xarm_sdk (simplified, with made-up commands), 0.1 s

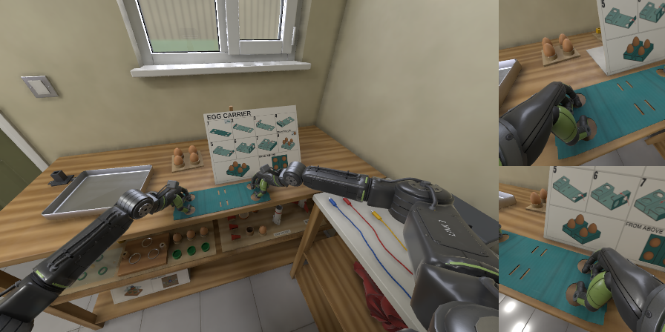R 578 -176 -2, 0 50 -86, 100 -1 0, 9, tips 17 31 106, 17 65 108, 6 45 63, -10 43 55, -22 42 50. L 583 74 -3, -1 -50 -86, -100 1 0, 10, tips 18 -30 106, 17 -65 108, 6 -45 62, -10 -43 55, -22 -42 50. Base. Camera 106 -25 518, 76 -22 -61, -28 -96 0
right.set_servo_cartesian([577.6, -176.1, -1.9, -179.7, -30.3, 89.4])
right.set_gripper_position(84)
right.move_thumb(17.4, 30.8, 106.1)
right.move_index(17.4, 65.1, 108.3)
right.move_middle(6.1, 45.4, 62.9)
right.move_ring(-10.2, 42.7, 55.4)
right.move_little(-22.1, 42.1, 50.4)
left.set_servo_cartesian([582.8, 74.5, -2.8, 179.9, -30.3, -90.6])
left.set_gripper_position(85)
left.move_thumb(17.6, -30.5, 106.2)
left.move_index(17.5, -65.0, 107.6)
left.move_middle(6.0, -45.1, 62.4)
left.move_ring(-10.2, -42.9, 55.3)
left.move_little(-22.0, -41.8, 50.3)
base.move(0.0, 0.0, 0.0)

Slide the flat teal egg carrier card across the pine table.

right.set_servo_cartesian([579.0, -176.8, -2.3, -179.6, -30.3, 89.3])
right.set_gripper_position(0)
right.move_thumb(18.9, 36.7, 103.6)
right.move_index(18.1, 59.0, 105.3)
right.move_middle(6.2, 45.4, 62.5)
right.move_ring(-10.5, 42.2, 55.7)
right.move_little(-21.7, 42.1, 50.3)
left.set_servo_cartesian([582.4, 74.8, -4.6, 179.7, -30.1, -90.4])
left.set_gripper_position(0)
left.move_thumb(19.7, -42.5, 101.2)
left.move_index(19.6, -54.0, 102.7)
left.move_middle(6.0, -45.1, 62.3)
left.move_ring(-10.3, -43.1, 55.1)
left.move_little(-21.6, -41.8, 50.3)
base.move(0.1, 0.2, 0.0)
